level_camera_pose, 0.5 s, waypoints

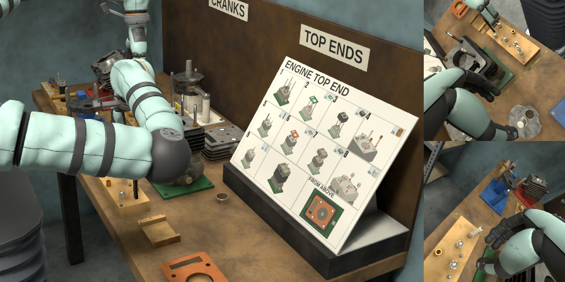R -203 539 1118, 0 100 0, -36 0 93, 21, tips 13 22 105, 20 56 105, 6 56 105. L -203 445 1356, -22 90 38, -39 -44 81, 48, tips 13 -9 105, 20 -70 105, 5 -70 105. Base. Camera 1477, 1 44 90, 100 -2 0
R449635529500600500464500593021t500500500i500500500m500500500 L449611589478590538461456581048t500500500i500500500m500500500 B500500500

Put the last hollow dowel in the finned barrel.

R440653527500600500454500589021 L449611589478590539461456581048 B500501500
